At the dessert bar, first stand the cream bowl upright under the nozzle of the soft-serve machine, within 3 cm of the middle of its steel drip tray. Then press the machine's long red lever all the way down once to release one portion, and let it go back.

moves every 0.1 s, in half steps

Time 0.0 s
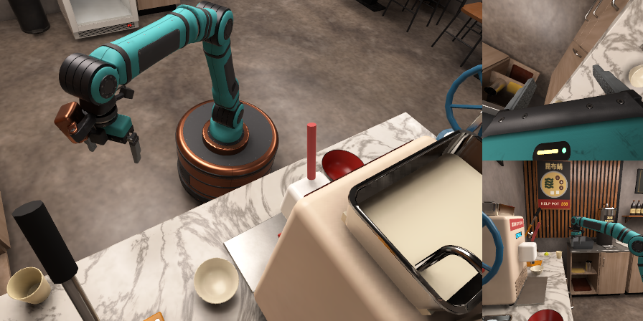C551 R437662376500600500597500476110

R502498501500500500460
R513502496495502502460
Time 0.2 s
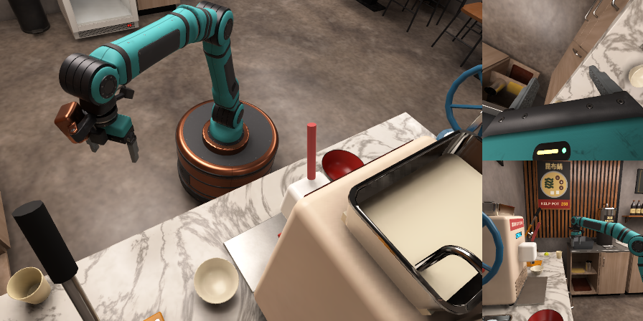C551 R437662376500600500597500476087

R533508484489506503460
R559514470481510506470
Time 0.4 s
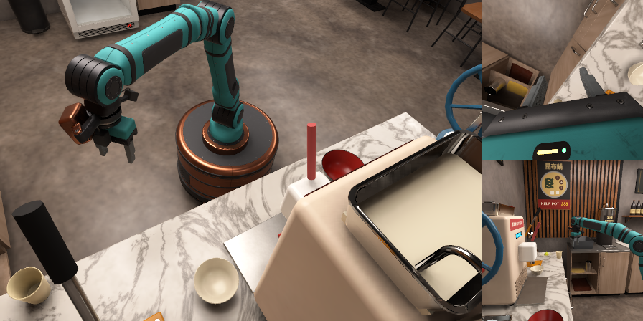C551 R440663374499600496597500474053

R581520457473514509500
R596524446467518508500
